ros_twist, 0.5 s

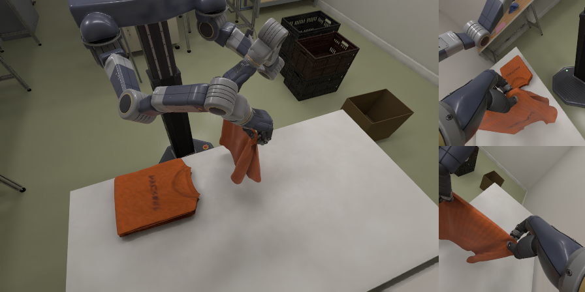R 595 92 1212, 0 0 -100, 14 99 0, 1, tips 16 44 122, 18 61 126, 5 59 126, -13 52 122, -28 54 110. L 397 132 1212, 0 0 -100, 14 99 0, 2, tips 16 -42 123, 16 -60 126, 4 -57 126, -13 -53 122, -28 -53 110. Base. Camera 919 -197 1748, -52 26 -81, 47 88 -1

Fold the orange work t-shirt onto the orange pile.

right_twist: {linear: {x: 0.000, y: -0.002, z: 0.000}, angular: {x: 0.00, y: 0.00, z: 0.00}}
right_gripper: {position: 0.000}
right_thumb: {thumb_x: 0.000, thumb_y: 0.000, thumb_z: 0.000}
right_index: {index_x: 0.000, index_y: 0.000, index_z: 0.000}
right_middle: {middle_x: 0.000, middle_y: 0.000, middle_z: 0.000}
right_ring: {ring_x: 0.000, ring_y: 0.000, ring_z: 0.000}
right_little: {little_x: 0.000, little_y: 0.000, little_z: 0.000}
left_twist: {linear: {x: 0.000, y: -0.002, z: 0.000}, angular: {x: 0.00, y: 0.00, z: 0.00}}
left_gripper: {position: 0.000}
left_thumb: {thumb_x: 0.000, thumb_y: 0.000, thumb_z: 0.000}
left_index: {index_x: 0.000, index_y: 0.000, index_z: 0.000}
left_middle: {middle_x: 0.000, middle_y: 0.000, middle_z: 0.000}
left_ring: {ring_x: 0.000, ring_y: 0.000, ring_z: 0.000}
left_little: {little_x: 0.000, little_y: 0.000, little_z: 0.000}
cmd_vel: {linear: {x: -0.033, y: -0.237}, angular: {z: 0.000}}
